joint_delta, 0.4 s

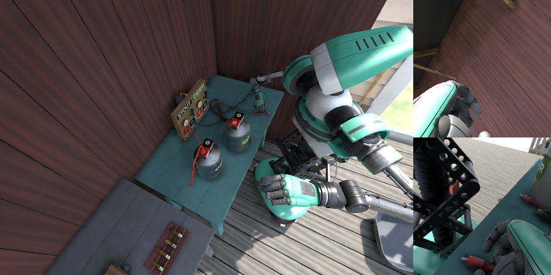R joints -54 37 40 109 96 -94 -75, 95 -387 795, -44 22 -87, 47 88 -1, 14, tips 17 26 106, 18 68 107, 6 43 74, -10 40 66, -22 39 59. L joints 99 99 -65 119 93 -23 10, 497 336 1339, 78 -27 -57, -53 19 -82, 14, tips 17 -27 106, 17 -68 107, 7 -44 74, -10 -40 66, -22 -39 59. Torso joints 286. Base. Camera 634 512 1898, -5 -58 -81, -96 24 -11

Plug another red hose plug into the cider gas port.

R529499446464474530476500t501500500i500500500m500500500r500500500l501500500 L500501499500503501498499t500501500i500500500m500500500r500500500l501500499 B500500500
